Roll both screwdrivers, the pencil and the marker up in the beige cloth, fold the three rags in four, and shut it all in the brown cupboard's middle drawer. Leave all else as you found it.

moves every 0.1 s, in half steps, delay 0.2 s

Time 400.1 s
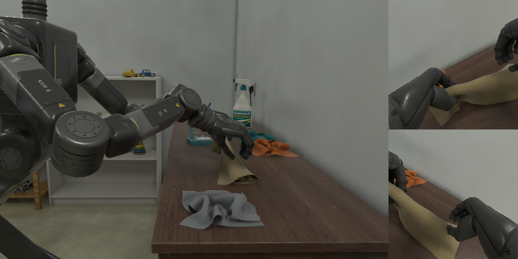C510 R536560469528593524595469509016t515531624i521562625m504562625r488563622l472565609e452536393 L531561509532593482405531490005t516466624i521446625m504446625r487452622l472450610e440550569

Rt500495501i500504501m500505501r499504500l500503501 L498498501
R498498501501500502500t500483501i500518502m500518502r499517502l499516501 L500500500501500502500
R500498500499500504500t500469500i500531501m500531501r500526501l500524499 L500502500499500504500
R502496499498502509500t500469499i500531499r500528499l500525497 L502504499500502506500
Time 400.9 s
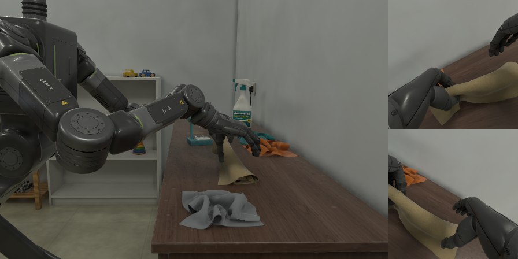C510 R537560469521595523597476509086t515496624i521598626m504595626r487596622l472596607e454534394 L532563509526595481404525491005t516466624i521446625m504446625r487452622l472450610e441550569

R504498499496502516500 L502510501499502511500
R504498499496502516500 L504510501499502513500
R504498499496502516500 L504510501499502513500
R504498499498502515500 L504512501499500511500
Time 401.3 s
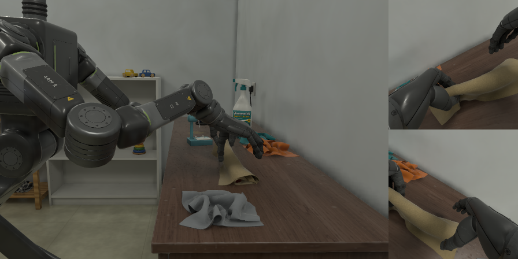C510 R538561469510597520599488508088t515495624i521598625m504598626r487599621l473598606e457531397 L533566509518596481402517492005t516466624i521446625m504446625r487452622l472450610e443548568

R504498499498502515500 L504512501499500511500
R504498499498502515500 L504512501499502511500
R504498499496502516500 L504510501499502511500
R504498499496502516500 L504512501499502511500
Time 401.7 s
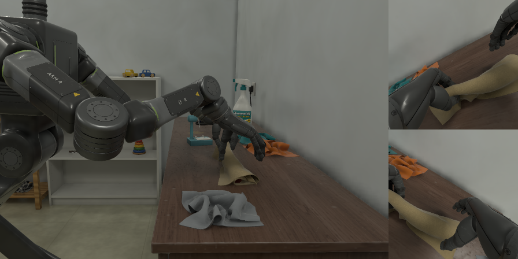C510 R538561468500598519600498506088t515495624i521598625m504598626r487599621l473598606e460529400 L534569509510597480401509493004t515466624i521446625m504447625r487452622l472450610e445547566

R504500499498502515500 L504510501499500511500
R502500499499502513500 L502510501499500511500
R501498498498502509500 L502508499500500508500
R500498500498500507500
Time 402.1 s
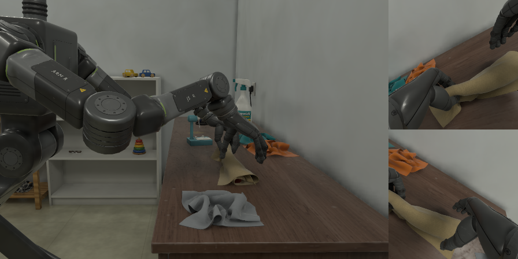C510 R539561468492598518600507505088t515495624i521598625m504598626r487599621l473598606e463527403 L535571509504598479400503493004t515465624i521446625m504447625r487452622l472450610e447546565

L500500500501502502500
R498498501
hold
hold
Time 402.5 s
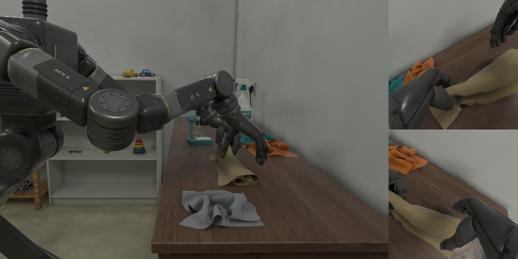C510 R539561468489598517599511505088t515495624i521598625m504598626r487599621l473598606e464526404 L535572509501598479400500494004t515465624i521447625m504447625r487452622l472450610e448545564

hold
hold
hold
hold
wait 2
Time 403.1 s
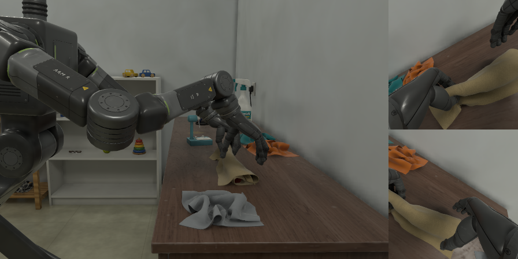C510 R539561468489598517599510505088t515495624i521598625m504598626r487599621l473598606e464526404 L535572509502598479400500494004t515465624i521447625m504447625r487452622l472450610e448545564

hold
Rt500504500i500497500m500497500r500496500l500497501
R498500501499500498500t500506500i500495500m500496500r500495500
R499502502499498498500m500495500
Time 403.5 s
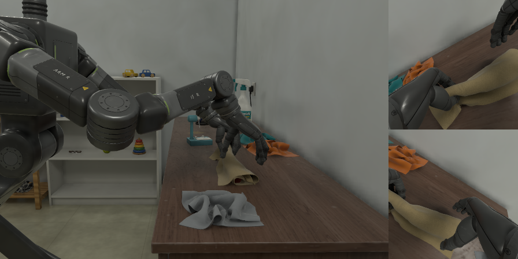C510 R539561468489598517599510505087t515496624i521597625m504598626r487598621l473597606e464526404 L535572509502598479400500494004t515465624i521447625m504447625r487452622l472450610e448545564

R497506503499496496500t500505501m500499500
R495506505498496494500t499500500m500499500l499503499
R493508506498496492500t500499500
R495508505498494492500
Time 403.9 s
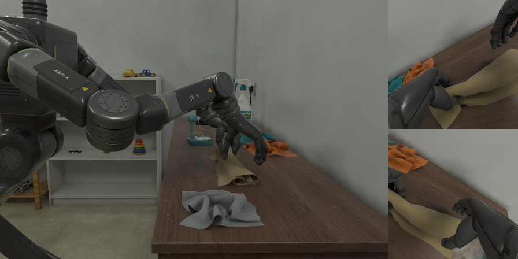C510 R539562468490598516599509507077t515502625i521593625m504594626r487594621l473592608e463527404 L535572509502598479400500494004t515465624i521447625m504447625r487452622l472450610e448545564

R495510504496494493500
R495510504496494493500
R495510504498496494500
R495510505498494494500
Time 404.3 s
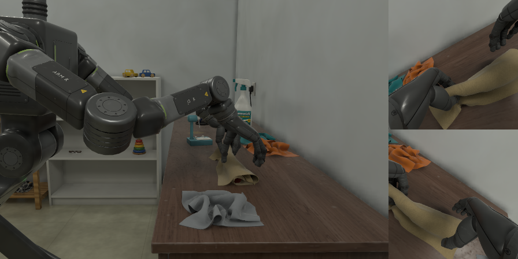C510 R539565469494599514599504510078t515500624i521593625m504594626r487594621l472595607e462528403 L535572509502598479400500494004t515465624i521447625m504447625r487452622l472450610e448545564

R497510505498496494500
R497510503
R496512501499500498500
R496512501
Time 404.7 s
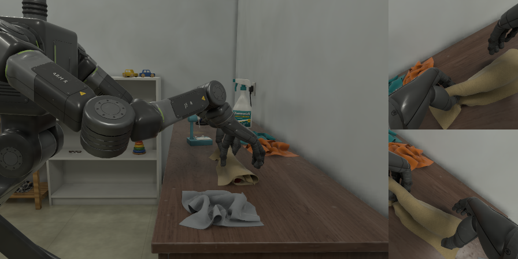C510 R538567470498599512599500513078t515500624i521593625m504594626r487594621l472595607e461530403 L535572509502598479400500494004t515465624i521447625m504447625r487452622l472450610e448545564

R498510501
R499508502
R499510502e500498500
R497510503
